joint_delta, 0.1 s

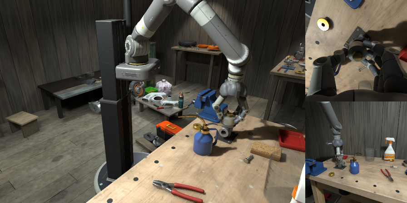R joints 39 42 20 96 -33 53 -37, 593 -235 108, 0 0 -100, 97 23 0, 52, tips 0 -35 175, 30 26 176, 0 41 178, -30 27 176. Torso joints 863. Camera 501 -1148 558, -26 87 -41, 96 29 1

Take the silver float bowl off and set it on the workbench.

R543514558493442519258485t500520494i500497499m500480496r500495499
